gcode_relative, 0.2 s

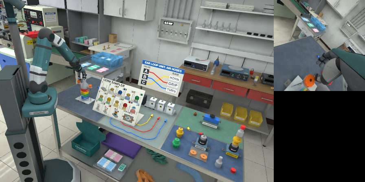R 346 398 1036, 0 0 -100, 61 79 0, 30, tips 10 30 122, 24 74 125, 6 75 125. Base. Camera 335 -1232 1786, 29 84 -47, 95 -28 9

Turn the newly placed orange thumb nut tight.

G91 G1 X-0.1 Y-6.4 Z-0.2 A0.0 B0.0 C-0.3 S40.9
M100 (thumb) 0.9 -5.2 0.5
